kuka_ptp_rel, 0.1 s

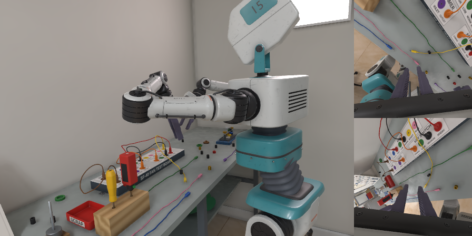R joints 89 27 -78 96 108 -65 91, 453 69 1080, -3 65 -76, -44 -69 -58, 29. L joints 100 65 -81 119 117 -93 127, 347 213 1069, -11 -27 -96, 93 -37 0, 24. Torso joints 391. Base. Camera -402 911 1324, 72 -67 -17, -69 -73 -6

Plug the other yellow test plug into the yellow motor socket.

R: PTP_REL {A1 -1.75, A2 -2.15, A3 -0.98, A4 -1.36, A5 1.56, A6 0.23, A7 5.27}
